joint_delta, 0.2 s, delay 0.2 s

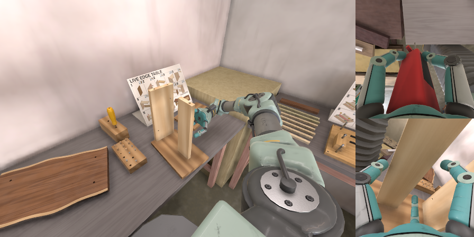R joints 75 70 -113 55 -37 130 97, 413 -424 1033, 6 100 -1, 100 -6 2, 114, tips 0 -66 147, 56 32 147, -56 32 147. L joints 140 70 -116 105 -120 135 -77, 385 429 1189, 1 0 -100, 50 -87 0, 39, tips 0 25 145, 22 -15 146, -28 -12 145. Torso joints 407. Base. Head -44 38. Camera 88 -60 1455, 57 -55 -61, -69 -72 0

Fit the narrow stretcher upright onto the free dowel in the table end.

R674543494470323592453488t500505500i494496500m506496500 L501500500500500501499485t499468480i460523470m545524466 B500500500
